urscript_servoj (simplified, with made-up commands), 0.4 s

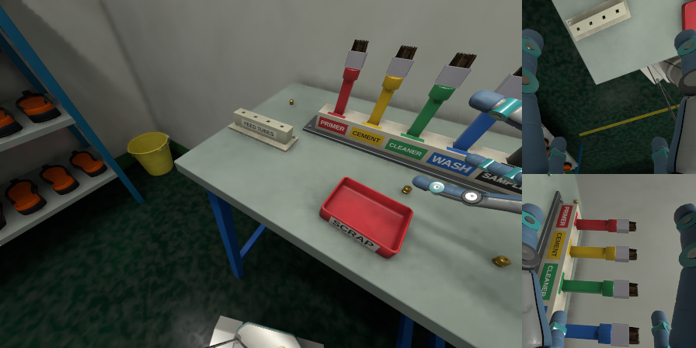R joints -15 37 -22 130 29 -12 42, 383 -186 142, 82 57 -6, 44 -54 72, 126, tips 0 -73 123, 72 0 123, 0 72 123, -72 0 123. L joints 120 39 -103 76 -53 82 -38, 498 105 342, 0 0 -100, 0 -100 0, 126, tips 0 73 123, 73 0 123, 0 -73 123, -73 0 123. Torso joints 524. Base. Head 12 46. Camera 154 17 269, 68 15 -72, 22 -98 0
right: servoj([-0.2634, 0.6520, -0.3897, 2.2760, 0.5097, -0.2065, 0.7322])
right: rq_move(0)
right: set_thumb([0.000, -0.073, 0.123])
right: set_index([0.072, 0.000, 0.123])
right: set_middle([0.000, 0.072, 0.123])
right: set_ring([-0.072, 0.000, 0.123])
left: servoj([2.0874, 0.6858, -1.7950, 1.3351, -0.9264, 1.4237, -0.6569])
left: rq_move(0)
left: set_thumb([0.000, 0.073, 0.123])
left: set_index([0.073, 0.000, 0.123])
left: set_middle([0.000, -0.073, 0.123])
left: set_ring([-0.073, 0.000, 0.123])
set_torso([0.524])
set_base([0.000, 0.000, 0.0000])
set_head([0.2177, 0.8021])

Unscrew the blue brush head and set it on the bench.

right: servoj([-0.2641, 0.6574, -0.3882, 2.2745, 0.5130, -0.2023, 0.7335])
left: servoj([2.0859, 0.6791, -1.7943, 1.3258, -0.9265, 1.4254, -0.6589])
set_base([0.028, 0.002, -0.1390])
